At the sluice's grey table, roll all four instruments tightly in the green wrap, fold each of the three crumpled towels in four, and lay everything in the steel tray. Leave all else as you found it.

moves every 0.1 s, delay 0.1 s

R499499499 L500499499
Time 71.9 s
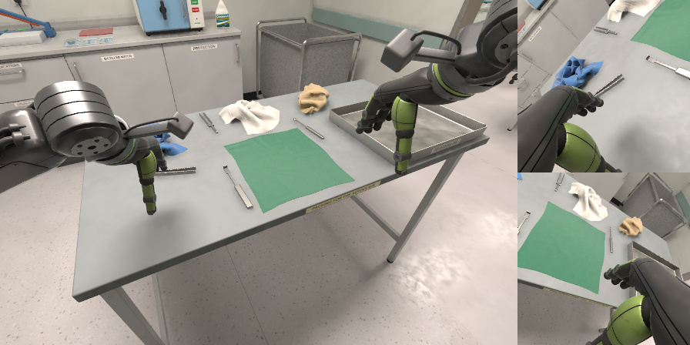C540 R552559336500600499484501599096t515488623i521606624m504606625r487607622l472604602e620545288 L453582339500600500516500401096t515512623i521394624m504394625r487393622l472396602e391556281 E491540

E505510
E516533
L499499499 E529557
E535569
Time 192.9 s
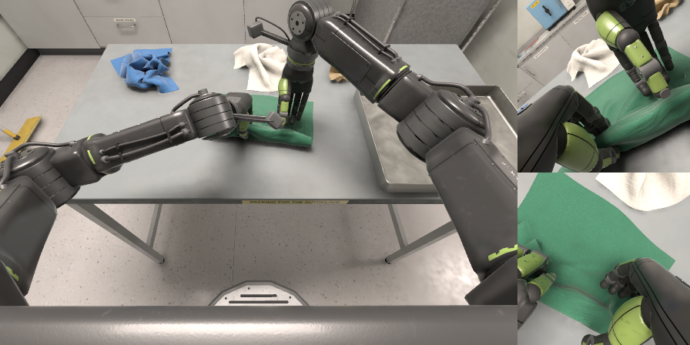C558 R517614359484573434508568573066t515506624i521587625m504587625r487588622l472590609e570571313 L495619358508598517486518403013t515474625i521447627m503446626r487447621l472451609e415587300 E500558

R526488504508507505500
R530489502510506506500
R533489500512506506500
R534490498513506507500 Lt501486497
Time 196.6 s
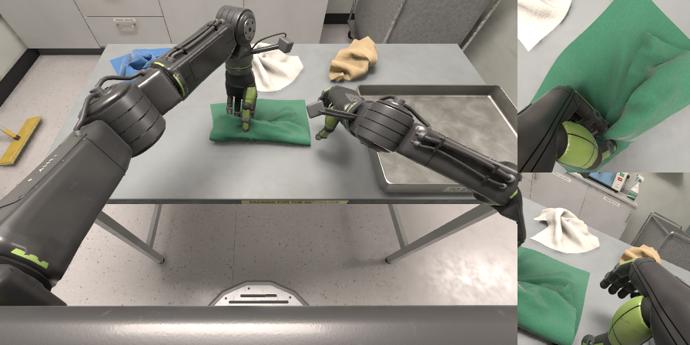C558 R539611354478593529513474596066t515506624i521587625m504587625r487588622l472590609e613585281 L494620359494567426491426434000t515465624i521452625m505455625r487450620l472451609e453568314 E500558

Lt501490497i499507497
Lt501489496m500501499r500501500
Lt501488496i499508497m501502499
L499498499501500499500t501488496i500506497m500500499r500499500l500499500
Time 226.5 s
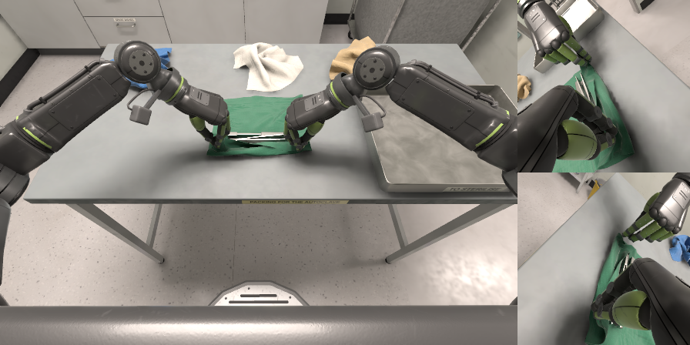C558 R526617340500600500400500500000t514543625i522548625m506550627r490543556l478542551e607575295 L477616344500600500400500500000t517456624i524448626m506453624r490459561l479460556e401579295 E500558

Lt499500499i500503499m500497501
Lt499501499i500502499r500500501l500500501
Li501500500m500496501
R501498498 Lt499506500i501494501m500491502r500500502
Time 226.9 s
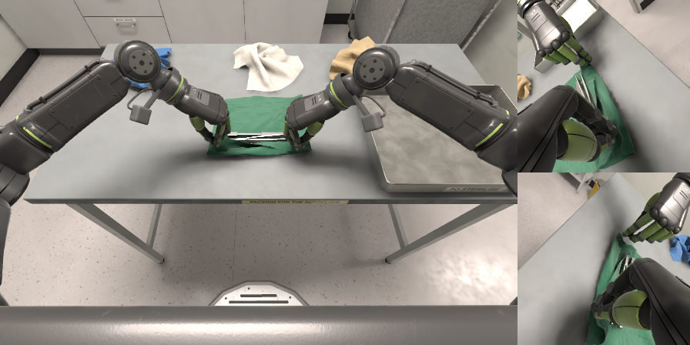C558 R526617340500600500400500500000t514543625i522548625m506550627r490543556l478542551e607575295 L477616344500600500400500500000t516456624i524449626m505453624r490459563l479461557e401579295 E500558

R501497496 L499498499t500516501i501484501m500483502r500500502l500500502
R501496494 L498498499500499500500t500522500i500477500m500479501
R501495493 L498498500500497500500t500519500i500480499m500481500r500500502
R501494492 L498498500500497500500i499488499
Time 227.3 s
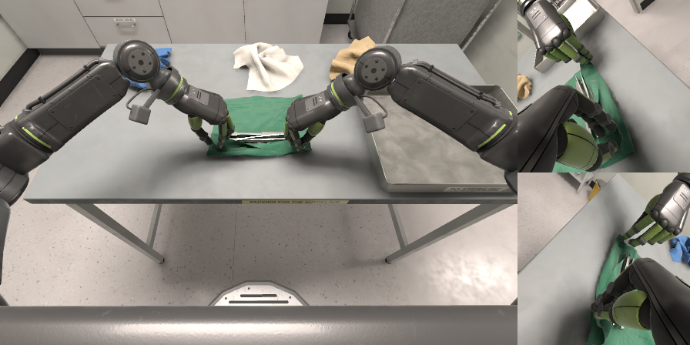C558 R526616339500600500400500500000t514543625i522548625m506550627r490543556l478542551e607574294 L476615344500600500400500499019t516471624i525437627m506436626r490459565l479461559e401579294 E500558

R501493490 L497497500500497500500
R501493490 L496497500500497500500t500501500i499499499m501500499
R501493490 L497497500500497500500
R501495489 L497498500500496500500
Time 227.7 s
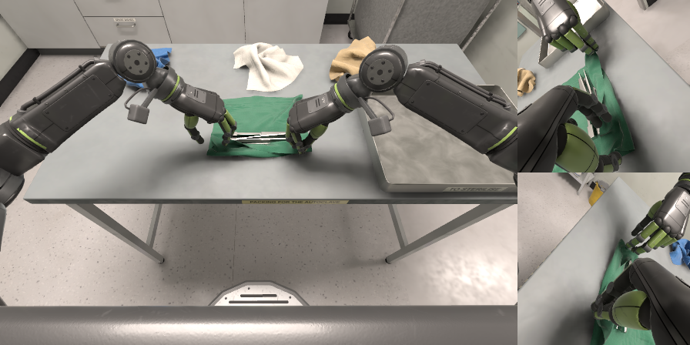C558 R527614336500600500400500500000t514543625i522548625m506550627r490543556l478542551e609574292 L475615345500600500400500494041t515481624i524426626m506425625r490459566l479461559e400579294 E500558

R501497489 L497498500501496500500
R500499488 L497497499500497500500
R500501488e505497496 L497497499500497500500
R500502488 L497497500500497500500
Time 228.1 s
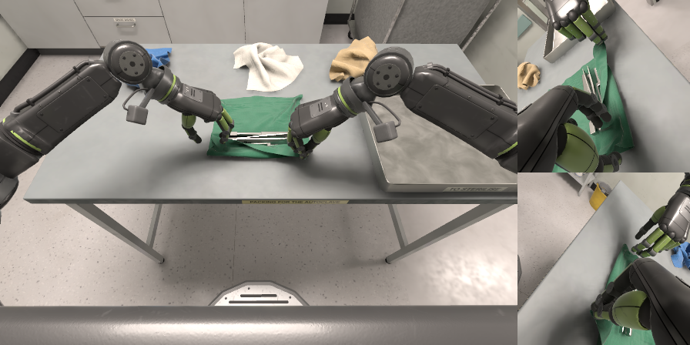C558 R527613331500600500400500500000t514543625i522548625m506550627r490543556l478542551e612573291 L474614345500600500401500489040t515481624i524425625m507426625r490459566l479461559e398578293 E500558

R500502488 L497498500500497500500
R500502489 L497498500500497500500
R500502491 L497498500500497500500
R500501493
